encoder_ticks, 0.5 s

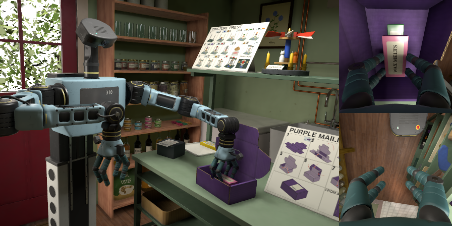R joints 89 53 -90 127 88 -90 -16, 374 -152 131, 0 0 -100, 0 100 0, 45, tips 18 -31 132, 19 31 131, -19 31 131, -19 -31 131. L joints 72 43 -77 72 78 -87 98, 564 286 55, -1 -1 -100, -34 -94 1, 40, tips 19 28 130, 19 -29 131, -19 -28 131, -19 28 131. Torso joints 732. Base. Camera 1052 -709 518, -61 77 -18, 78 63 4
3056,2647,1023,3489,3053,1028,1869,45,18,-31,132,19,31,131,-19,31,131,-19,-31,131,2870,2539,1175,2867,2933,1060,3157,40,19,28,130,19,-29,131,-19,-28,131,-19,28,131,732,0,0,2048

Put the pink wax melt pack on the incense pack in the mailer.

3056,2647,1023,3489,3053,1028,1869,45,18,-31,132,19,31,131,-19,30,131,-19,-30,131,2845,2530,1171,2851,2921,1089,3152,39,19,28,130,19,-30,131,-19,-29,131,-19,30,131,732,0,0,2048
